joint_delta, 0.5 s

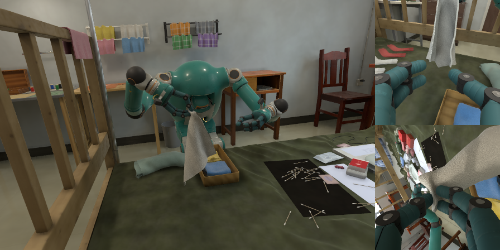R joints 95 55 -1 76 93 -98 150, 669 -199 385, 18 76 -62, -36 -53 -77, 2, tips 0 -13 146, 12 6 147, -12 5 147. L joints 72 36 -3 92 94 -65 41, 644 46 283, 25 -95 -20, -97 -26 0, 30, tips 0 24 145, 12 -23 146, -12 -23 146. Torso joints 170. Base. Camera 1448 -365 597, -93 19 -32, 22 97 -6

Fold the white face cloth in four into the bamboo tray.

R514509479479549470452498t500514494i500489496m500491496 L481438484485498539448501t500500500i500500500m500500500
